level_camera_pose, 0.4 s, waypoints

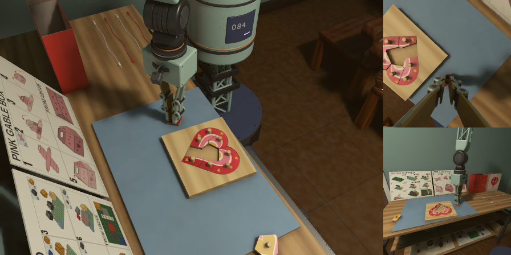R -56 781 721, 0 100 0, -85 0 53, 11. Base. Camera 827, 0 76 65, 100 0 0
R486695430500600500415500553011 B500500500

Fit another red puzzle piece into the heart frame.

R486694430500600500415500553000
